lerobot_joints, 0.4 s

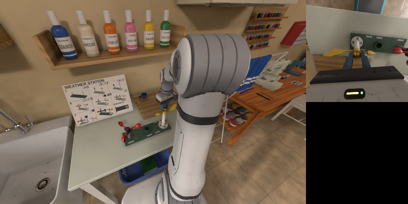R joints 19 7 118 0 55 147, 448 -132 176, 0 0 -100, -24 97 0, 24. Torso joints 500. Base. Camera 3 120 660, 71 -27 -65, -36 -93 0
{"j1.pos": 18.8, "j2.pos": 7.0, "j3.pos": 118.4, "j4.pos": 0.1, "j5.pos": 54.8, "j6.pos": 147.3, "grip.pos": 22, "t1.pos": 499.8, "forward.pos": 0.0, "left.pos": 0.0, "turn_left.pos": 0.0}

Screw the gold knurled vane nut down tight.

{"j1.pos": 18.8, "j2.pos": 7.0, "j3.pos": 118.4, "j4.pos": 0.0, "j5.pos": 54.8, "j6.pos": 164.7, "grip.pos": 0, "t1.pos": 499.8, "forward.pos": 0.1, "left.pos": 0.0, "turn_left.pos": 0.0}
